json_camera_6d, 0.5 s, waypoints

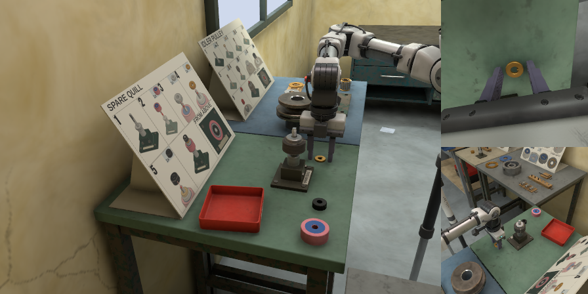R 272 24 1045, 6 88 47, 93 12 -35, 41. Camera 545, -6 -88 -47
{"arm": {"position": [0.272, 0.024, 1.045], "rotation": [0.364, -0.463, 0.808, 0.929, 0.121, -0.350], "gripper": 0.041}}

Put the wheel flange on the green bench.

{"arm": {"position": [0.247, -0.090, 0.969], "rotation": [0.356, -0.354, 0.865, 0.916, 0.314, -0.249], "gripper": 0.041}}
